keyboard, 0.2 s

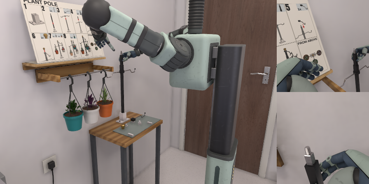R -118 153 1439, -53 53 -66, -77 3 64, 15, tips 14 25 105, 21 52 105, 5 53 105, -8 36 47. L -161 45 1098, 39 72 58, 63 24 -73, 81, tips 13 10 103, 18 -89 104, 3 -89 105, -11 -90 102. Base. Camera 1333, 0 26 97, 100 1 0

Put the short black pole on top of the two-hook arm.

R> d10 r9 w11 z11 thumb -1 -6 0 index 0 9 0 middle 0 7 1 ring 0 -1 3
